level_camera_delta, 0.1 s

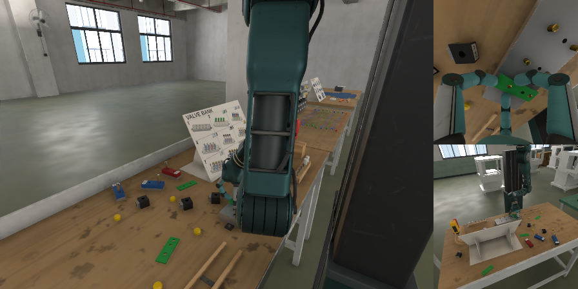R 66 457 601, 1 100 -2, 83 -2 -56, 33, tips 0 -24 135, 22 13 137, -22 13 137. Base. Camera 493, 0 38 93, 100 -1 0

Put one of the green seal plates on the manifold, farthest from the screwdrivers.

R500505500500500500485t500501499i491497495m508497495
